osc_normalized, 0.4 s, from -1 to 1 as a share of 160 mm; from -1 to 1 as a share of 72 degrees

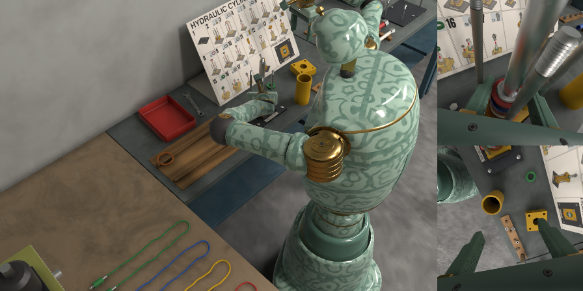R 305 -409 298, 1 1 -100, 83 -56 0, 80. L 403 -250 98, 31 -81 -49, -94 -35 0, 48. Base. Camera -11 1058 1271, 29 -62 -73, -92 -39 -4

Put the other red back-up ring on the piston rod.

[0.000, 0.000, 0.000, 0.000, 0.000, 0.000, -0.45, -0.003, 0.002, -0.076, 0.000, 0.000, 0.000, 0.31, 0.000, 0.000, 0.000]
